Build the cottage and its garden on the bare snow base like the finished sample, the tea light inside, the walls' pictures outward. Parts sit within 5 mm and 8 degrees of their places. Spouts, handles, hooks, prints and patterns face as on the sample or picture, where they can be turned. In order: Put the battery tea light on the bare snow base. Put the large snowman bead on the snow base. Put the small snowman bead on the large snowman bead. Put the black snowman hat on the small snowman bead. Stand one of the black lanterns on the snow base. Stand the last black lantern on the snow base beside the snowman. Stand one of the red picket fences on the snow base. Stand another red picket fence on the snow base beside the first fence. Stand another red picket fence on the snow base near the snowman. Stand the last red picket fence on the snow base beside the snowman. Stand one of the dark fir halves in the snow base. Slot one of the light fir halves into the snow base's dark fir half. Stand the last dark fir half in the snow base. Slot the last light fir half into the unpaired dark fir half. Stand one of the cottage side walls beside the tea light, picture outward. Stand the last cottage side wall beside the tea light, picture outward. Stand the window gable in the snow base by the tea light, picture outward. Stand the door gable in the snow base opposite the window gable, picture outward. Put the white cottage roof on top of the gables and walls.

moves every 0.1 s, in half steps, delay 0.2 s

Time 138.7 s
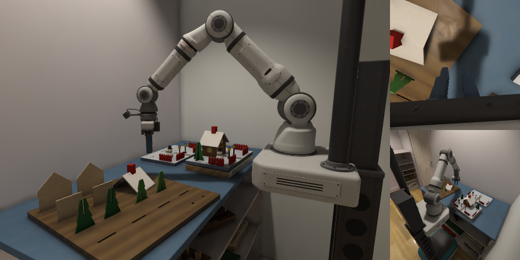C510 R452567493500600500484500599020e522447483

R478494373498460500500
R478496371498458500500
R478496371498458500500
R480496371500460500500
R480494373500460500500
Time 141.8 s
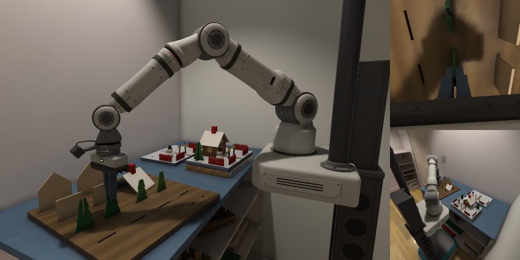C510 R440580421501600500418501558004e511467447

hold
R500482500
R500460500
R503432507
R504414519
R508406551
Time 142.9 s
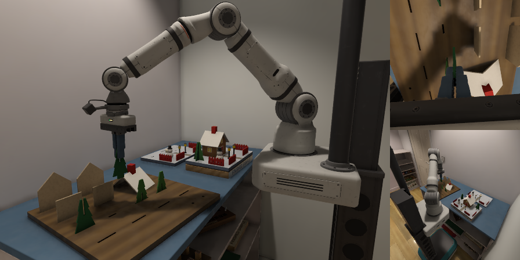C510 R443552444500600500418500557004e522448462

R521492635502498500500
R521498635502498500500
R521502635
R520506637500498500500
R520508637502496500500
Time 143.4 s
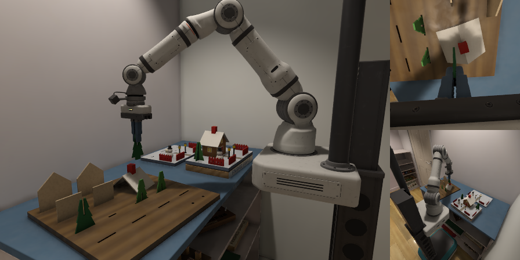C510 R449550479501600499417501556004e528441478

R522508636
R521508633
R521508635500498500500
R521508635
R521508635
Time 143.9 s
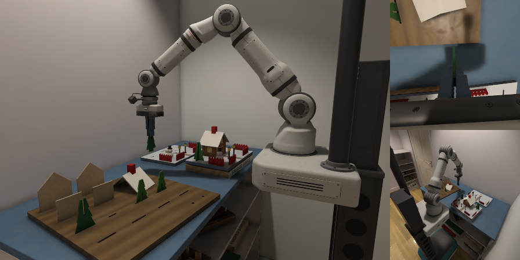C510 R455552514500600499416501554004e530442494

R521508635502498498500
R521508635
R521508635502498500500
R521508635
R522508636500498500500
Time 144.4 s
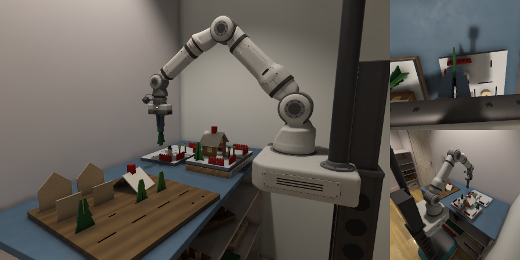C510 R460554550501600499415501552004e530447512

R521508635
R521508635502498500500
R521508633502498500500
R521508633
R521514633502498500500
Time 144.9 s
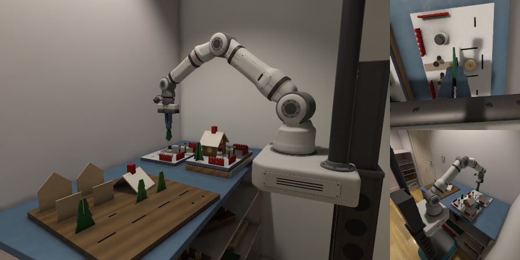C510 R466557586500600499414501551004e530460530

R521524633
R521536625500498500500
R515554603
R511568576
R505558542
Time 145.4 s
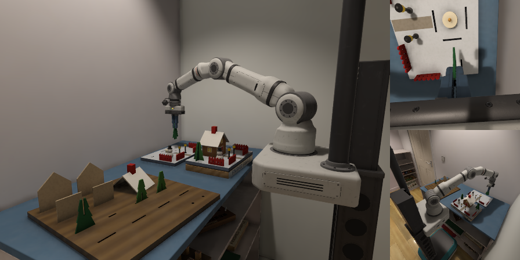C510 R472565618501600498413501549004e530486550

R503540517
R500518502
hold
hold
hold
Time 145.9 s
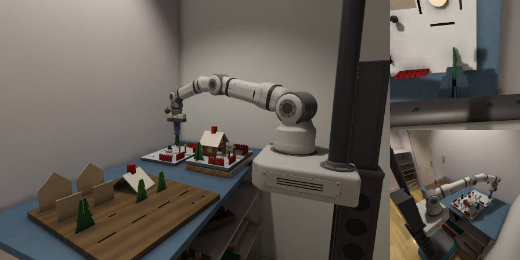C510 R473574624500600499413501549004e530498553

hold
R500506500
R500512500
R500514500
R500510500
R500508500
R500508500
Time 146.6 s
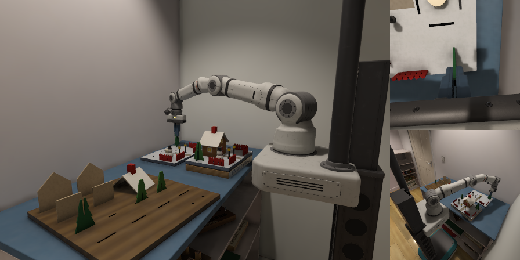C510 R473576624500600499413501549004e530499554

R500512498
R500516500
R500516500
R500516500
hold
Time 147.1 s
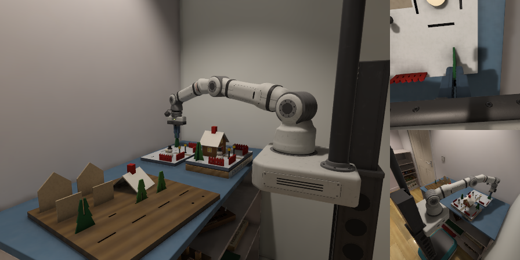C510 R473579624500600499413501549004e530500554

hold
R500510500500498500516
hold
R500510500500500500500
R500506500
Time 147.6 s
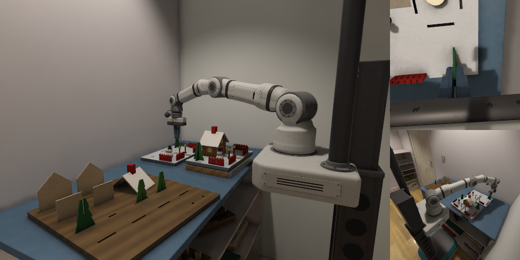C510 R473580624500600499413500549004e530501554

hold
hold
hold
hold
R500486500
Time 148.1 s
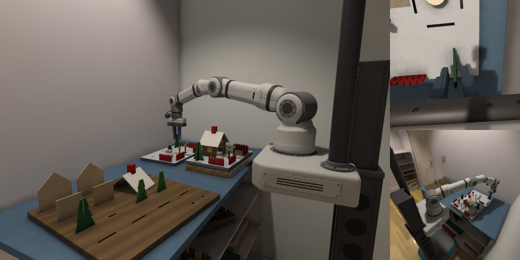C510 R473581624500600499413501549020e530500554

R500468498
R501440494
R499422484
R498422451
R498440414498502500500
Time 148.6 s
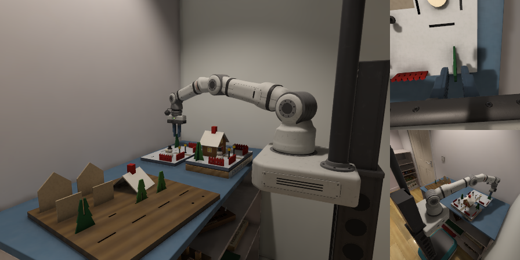C510 R473572623500600499413500549020e530493552

R498462385
R498484373498502502500
R497498367498502502500
R498504365496502501500
R498506365496502499500
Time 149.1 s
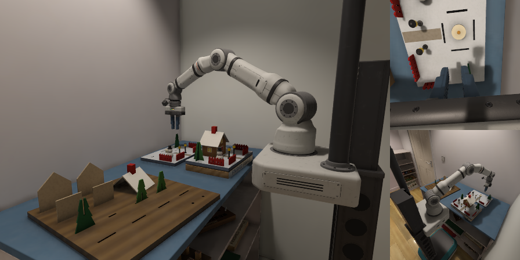C510 R472561597499600498414500550020e532463536

R497506367496504499500
R497506367
R497506367498502502500
R497506367498502502500
R497506369496502501500
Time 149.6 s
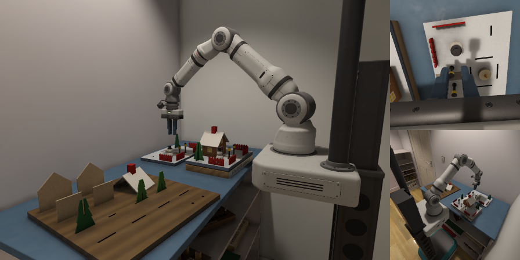C510 R471563562499600497415501552020e533448518

R496506366496502501500
R496506366496502501500
R497504367498502502500
R497504367498502502500
R496504366496502501500
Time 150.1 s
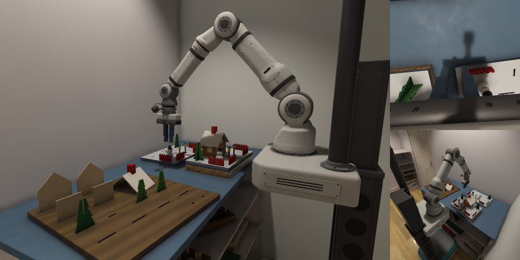C510 R469565527497600495416501554020e533441501

R496506366496502501500
R497506369498504502500
R497506367498504502500
R497506367496502501500
R497506369496502501500
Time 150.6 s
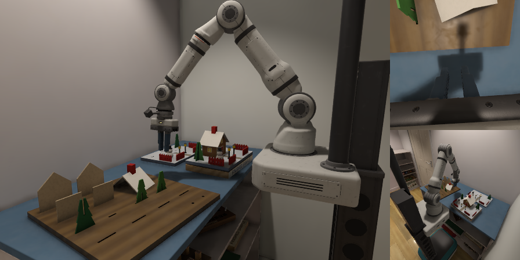C510 R468566492496600494417500556020e532438484

R497510381
R497516399498502502500
R497522436
R498524471
R498516491
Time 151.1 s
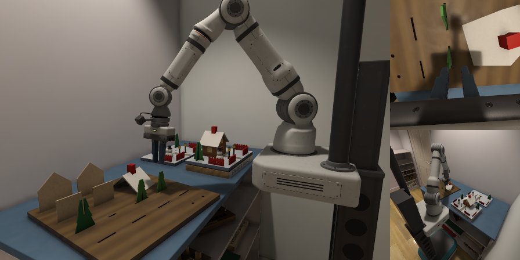C510 R467569462495600492418500558020e530440471

hold
hold
hold
hold
hold
R500510500
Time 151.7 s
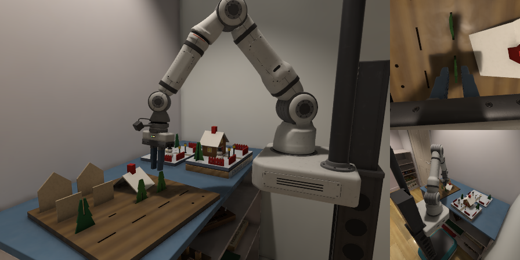C510 R467572459495600492418501558020e529441471

R502524500
R500542500
R500554500
R500556500
R500550500
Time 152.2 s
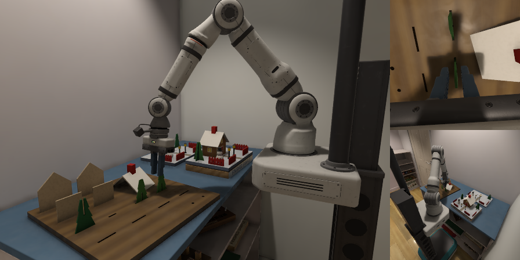C510 R467580459495600492419501558020e524445470

R500532500
R500516500
R502506500
hold
hold
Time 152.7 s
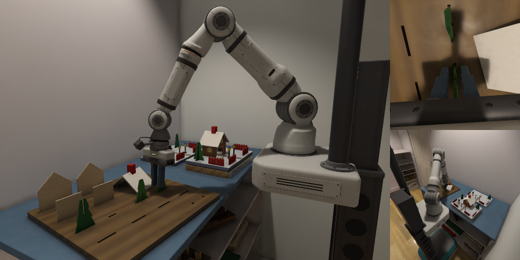C510 R467588460495600492419501558020e519450470

R500498500500500500480
hold
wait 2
R500500500
hold
hold
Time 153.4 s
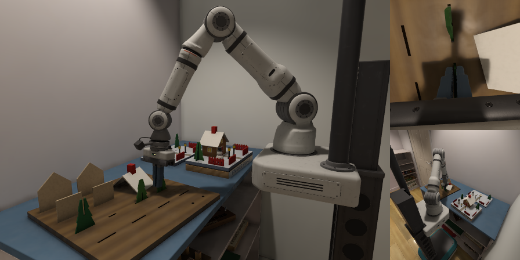C510 R467587460495600492419501558004e519450470

hold
R500482500
R500462502
R501442513500502500500
R502436529500508500500
R500440567500518500500
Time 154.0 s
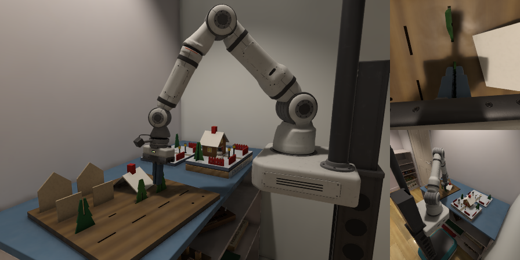C510 R467582460495600492419500558004e523445471

R499452602500526500500
R498468624500530500500
R499480631500532500500
R499486633500534500500
R500486635502534498500
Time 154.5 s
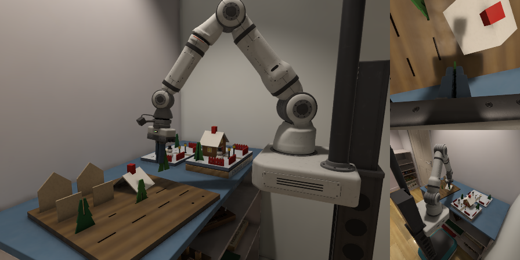C510 R467570483493599492432501573004e531439484

R500488635502534498500
R499488633502534500500
R499486633502532500500
R501486633502532500500
R501486633500534500500
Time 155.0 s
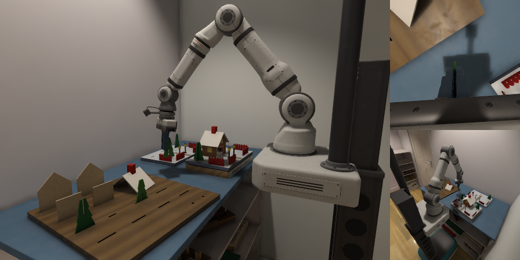C510 R467566518491599495457501590004e533441500

R501486633500534500500
R501486633502534500500
R499486633502534500500
R499486633500534500500
R501486633500532500500
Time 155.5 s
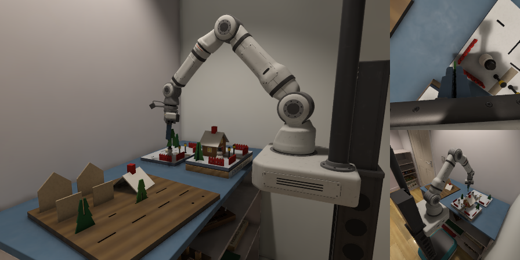C510 R468563553490599498487501599004e534446516

R501488633502532500500
R501486633502534500500
R501486631502534500500
R501486633500534500500
R499486633500534500500
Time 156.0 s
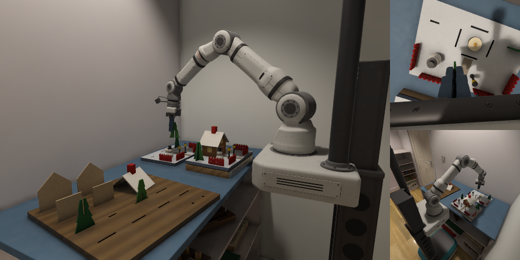C510 R468559588490600501517501599004e534459533

R499488629502532500500
R500496616502528500500
R500504598502524500500
R499516561502516500500
R500522529
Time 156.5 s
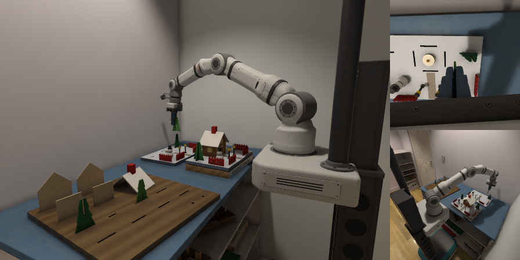C510 R468557620491600503544501590004e532484550

R499514506
hold
hold
hold
hold
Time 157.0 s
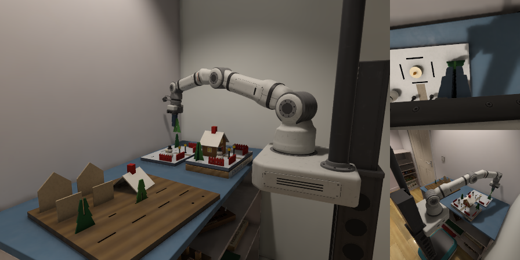C510 R468561626491600504548500587004e531490552

hold
R500506500
R500512500
R500512500
R500510500
R500514498
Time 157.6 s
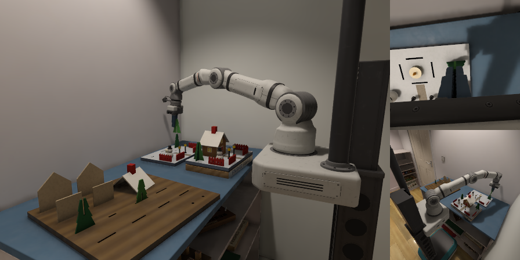C510 R468563626491600504548500588004e531490552

R500522498
R500534500
R500546500
R500546500
R500542500
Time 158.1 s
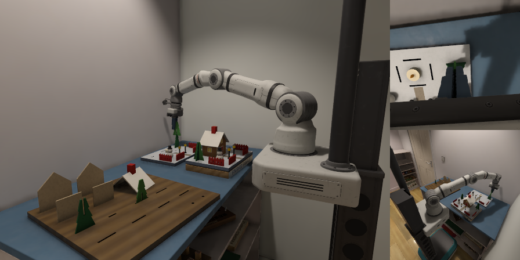C510 R468568626491600505548500588004e531493552

R500542500
R500548500
R500552498
R500550498
R500540500
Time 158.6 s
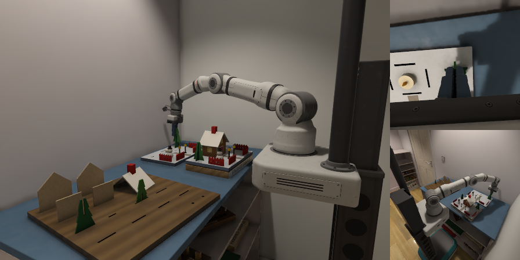C510 R468578626491600505548500588004e530498553

R500530500
hold
hold
R500508500500502500516
hold
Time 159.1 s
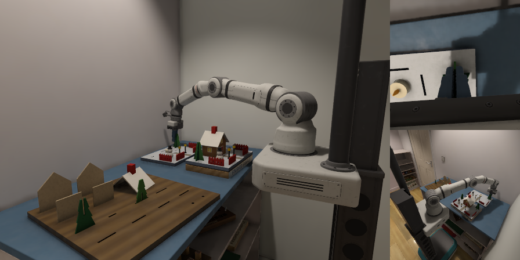C510 R468585626491600505548500588004e530501554

hold
R500502500
hold
hold
hold
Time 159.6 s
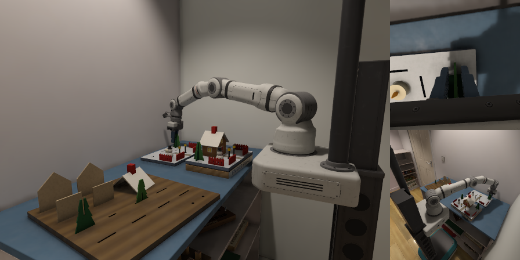C510 R468586626491600505549500587020e530501554

R500484500
R502466500
R502436500
R500412498
R499406485500496500500
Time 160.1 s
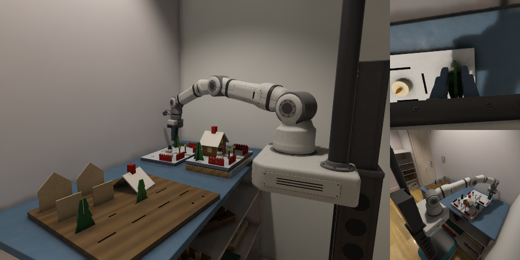C510 R468579626491600505549500587020e530497553

R494420468498494500500
R487452434498488500500
R482482400500482498500
R479496377500476498500
R479498369498474498500
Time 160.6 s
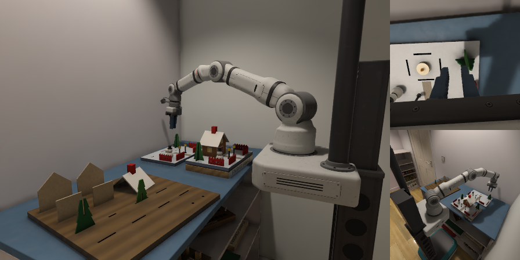C510 R466563613491600504542500591020e531477545

R477502366498476498500
R477502366498476498500
R477500366498474498500
R477500366498474498500
R477502366498474498500
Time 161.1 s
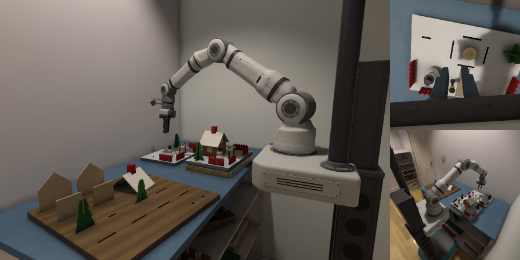C510 R459563579492600502520500598020e528459527

R477502366498476498500
R477500366498476500500
R477500366498476500500
R477500366500474498500
R477502366500474498500
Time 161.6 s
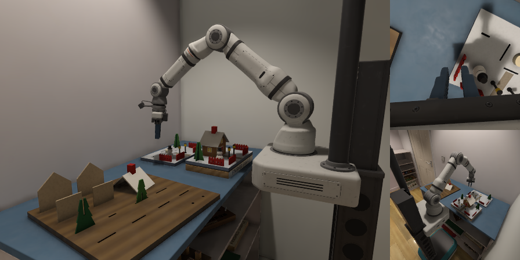C510 R453563543494600499497500600020e525451510

R475502366498476498500
R477502366498476498500
R477500366500474498500
R477500366500474498500
R477500366498474498500
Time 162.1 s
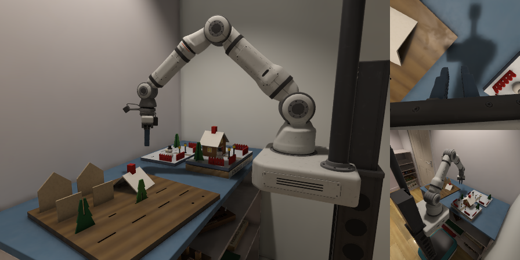C510 R446564508496600499474500597020e522449493

R477502368498476500500
R477502368500476500500
R479500367500474498500
R479500367500474498500
R477500368500476500500
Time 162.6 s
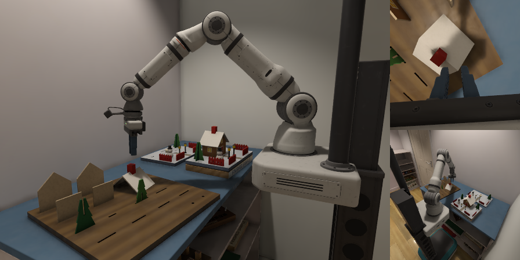C510 R440564473498600499452500588020e517451476

R477500366500476498500
R477500366498474498500
R477502366498474498500
R477502368500476500500
R477502368500476500500
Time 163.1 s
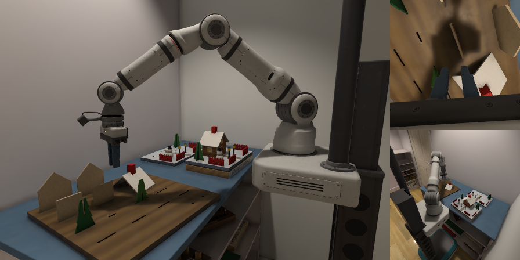C510 R434564439500600499434501575020e513460458

R478502371500476500500
R482506384500478500500
R484510403500482500500
R490518439500488500500
R496524472500494500500
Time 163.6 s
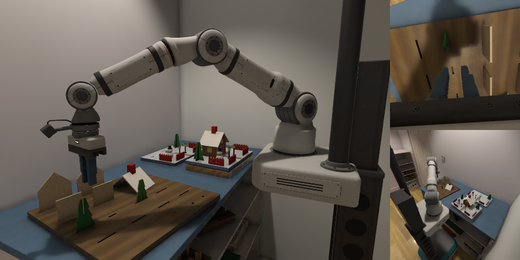C510 R428566407501600500420501560020e508475442

R499518494
R498506500
hold
hold
hold
hold
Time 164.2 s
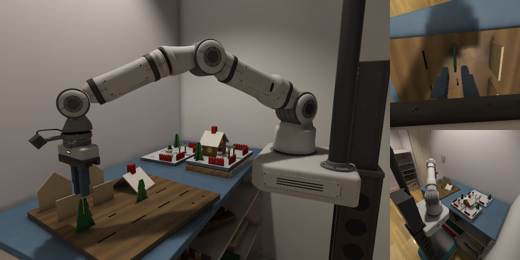C510 R427569404501600500418501558020e507480439

R502512500
R502526500
R500544500
R500550500
R500538500
R500520500
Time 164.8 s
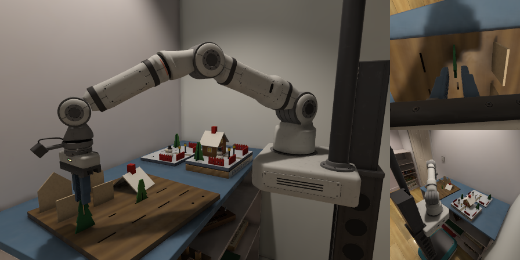C510 R427577404501600500418501558020e506483439

R500508500
R500502500
hold
R500498500500500500480
hold
hold
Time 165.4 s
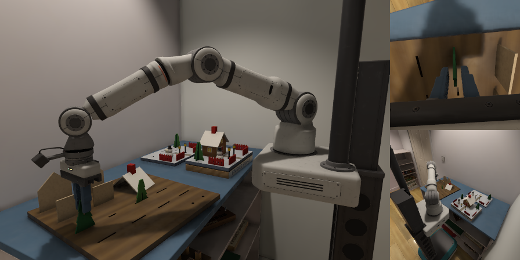C510 R427580404501600500418501558020e505485439

hold
hold
hold
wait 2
R500480500
R502460500
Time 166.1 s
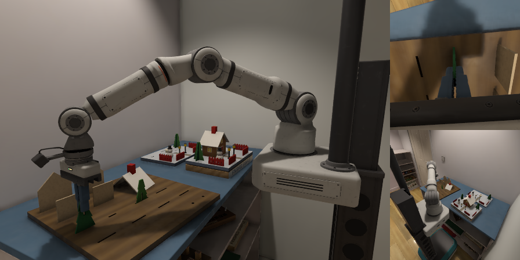C510 R427580404501600500418501558004e505485439

R503436505
R503422513
R502406539500498500500
R506404569
R508418596
